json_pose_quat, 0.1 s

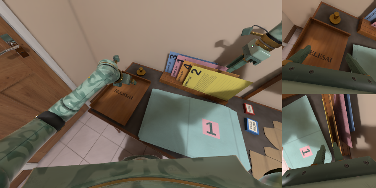R 507 -470 266, 12 24 -96, 86 -50 -2, 24. L 550 69 157, 54 -21 -82, -35 -94 1, 110. Base. Head -3 54. Camera 150 -4 573, 58 -3 -81, -5 -100 0
{"right": {"position": [0.507, -0.470, 0.266], "rotation": [0.074, -0.859, -0.493, -0.114], "gripper": 0.024}, "left": {"position": [0.550, 0.069, 0.157], "rotation": [0.058, 0.938, -0.168, 0.298], "gripper": 0.110}, "base": [0.000, 0.000, 0.000], "head": [-0.051, 0.949]}

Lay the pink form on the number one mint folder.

{"right": {"position": [0.528, -0.480, 0.259], "rotation": [0.067, -0.859, -0.495, -0.114], "gripper": 0.015}, "left": {"position": [0.550, 0.068, 0.157]}, "head": [-0.054, 0.947]}
